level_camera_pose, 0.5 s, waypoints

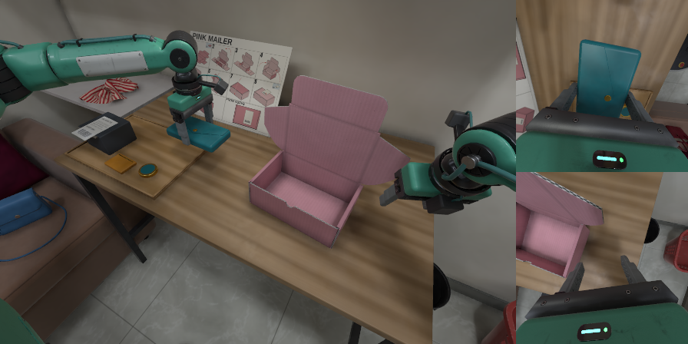R 287 366 292, 3 93 37, 100 1 -9, 71. L -168 388 561, 0 100 1, -51 1 -86, 90. Base. Camera 523, 0 70 71, 100 0 0
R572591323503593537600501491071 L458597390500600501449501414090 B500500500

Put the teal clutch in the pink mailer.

L497597367501600500446500416085
